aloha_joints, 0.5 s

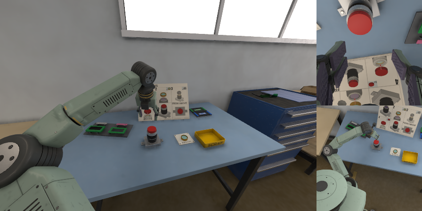R joints -55 110 61 103 80 97 -41, 734 -21 193, 40 -5 -92, 23 97 5, 70. Torso joints 573. Base. Camera 247 -12 475, 90 -11 -42, -13 -99 0
[-0.964, 1.917, 1.056, 1.806, 1.403, 1.685, -0.710, 0.58, 0.573, 0.000, 0.000, 0.000]

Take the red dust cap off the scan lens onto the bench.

[-0.779, 1.907, 1.221, 1.551, 1.266, 1.858, -0.530, 0.58, 0.573, 0.000, 0.000, 0.000]
